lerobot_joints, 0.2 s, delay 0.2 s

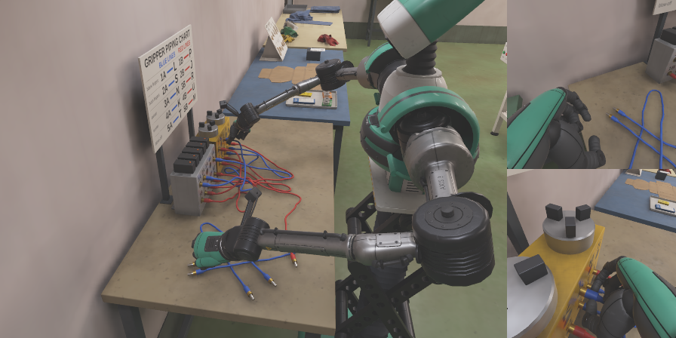R joints 67 52 -88 84 32 -75 145, 582 -371 102, 47 7 -88, 5 -100 -5, 4, tips 16 35 106, 18 63 108, 6 45 62, -10 43 56, -22 42 51. L joints 70 92 -91 111 107 -26 11, 433 322 180, -1 -50 -87, -100 3 -1, 13, tips 18 -27 106, 17 -67 108, 6 -43 74, -10 -40 66, -22 -39 59. Torso joints 390. Base. Camera 232 952 818, 16 -84 -53, -98 -18 0
{"right_j1.pos": 66.5, "right_j2.pos": 51.7, "right_j3.pos": -87.9, "right_j4.pos": 84.2, "right_j5.pos": 31.7, "right_j6.pos": -75.2, "right_j7.pos": 145.1, "right_grip.pos": 4, "right_thumb_x.pos": 16.1, "right_thumb_y.pos": 35.4, "right_thumb_z.pos": 105.8, "right_index_x.pos": 17.9, "right_index_y.pos": 63.2, "right_index_z.pos": 107.7, "right_middle_x.pos": 6.4, "right_middle_y.pos": 45.4, "right_middle_z.pos": 62.4, "right_ring_x.pos": -10.3, "right_ring_y.pos": 43.1, "right_ring_z.pos": 56.1, "right_little_x.pos": -22.0, "right_little_y.pos": 41.9, "right_little_z.pos": 51.1, "left_j1.pos": 70.4, "left_j2.pos": 91.8, "left_j3.pos": -90.9, "left_j4.pos": 110.9, "left_j5.pos": 106.7, "left_j6.pos": -26.5, "left_j7.pos": 11.3, "left_grip.pos": 14, "left_thumb_x.pos": 17.6, "left_thumb_y.pos": -27.0, "left_thumb_z.pos": 106.0, "left_index_x.pos": 17.2, "left_index_y.pos": -66.9, "left_index_z.pos": 108.0, "left_middle_x.pos": 6.3, "left_middle_y.pos": -43.4, "left_middle_z.pos": 74.2, "left_ring_x.pos": -9.9, "left_ring_y.pos": -40.2, "left_ring_z.pos": 65.8, "left_little_x.pos": -21.7, "left_little_y.pos": -39.3, "left_little_z.pos": 59.2, "t1.pos": 390.2, "forward.pos": 0.0, "left.pos": 0.0, "turn_left.pos": 0.0}

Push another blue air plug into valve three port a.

{"right_j1.pos": 66.5, "right_j2.pos": 51.7, "right_j3.pos": -87.9, "right_j4.pos": 84.3, "right_j5.pos": 31.8, "right_j6.pos": -75.2, "right_j7.pos": 145.1, "right_grip.pos": 8, "right_thumb_x.pos": 17.0, "right_thumb_y.pos": 31.5, "right_thumb_z.pos": 105.8, "right_index_x.pos": 17.7, "right_index_y.pos": 64.2, "right_index_z.pos": 107.3, "right_middle_x.pos": 6.4, "right_middle_y.pos": 44.4, "right_middle_z.pos": 68.4, "right_ring_x.pos": -10.3, "right_ring_y.pos": 41.1, "right_ring_z.pos": 62.1, "right_little_x.pos": -21.0, "right_little_y.pos": 39.9, "right_little_z.pos": 56.2, "left_j1.pos": 70.4, "left_j2.pos": 91.8, "left_j3.pos": -90.9, "left_j4.pos": 110.9, "left_j5.pos": 106.7, "left_j6.pos": -26.5, "left_j7.pos": 11.3, "left_grip.pos": 14, "left_thumb_x.pos": 17.6, "left_thumb_y.pos": -26.8, "left_thumb_z.pos": 106.3, "left_index_x.pos": 17.1, "left_index_y.pos": -67.1, "left_index_z.pos": 108.1, "left_middle_x.pos": 6.2, "left_middle_y.pos": -43.4, "left_middle_z.pos": 74.1, "left_ring_x.pos": -9.9, "left_ring_y.pos": -40.2, "left_ring_z.pos": 65.6, "left_little_x.pos": -21.5, "left_little_y.pos": -39.3, "left_little_z.pos": 59.3, "t1.pos": 390.2, "forward.pos": 0.0, "left.pos": 0.0, "turn_left.pos": 0.0}
